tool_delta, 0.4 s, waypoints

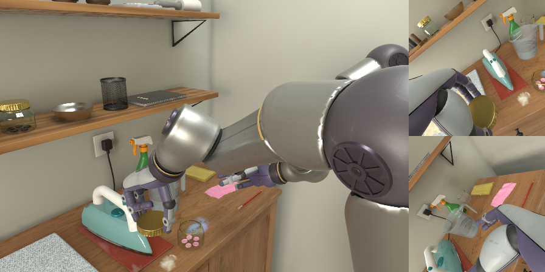R 54 407 760, -95 29 -8, 5 40 92, 106, tips 17 -12 136, 28 115 137, 5 116 138, -11 31 88. L -108 366 517, 1 100 1, 81 0 -59, 60, tips 17 -12 137, 26 -88 138, 6 -88 138, -11 -27 71. Camera 603, 0 33 94, 100 0 0

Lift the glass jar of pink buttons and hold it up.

R421487559456507480500t500500500i500500500m500500500r500500500 L495501498500500500486t502467494i499517497m500518495r500500500
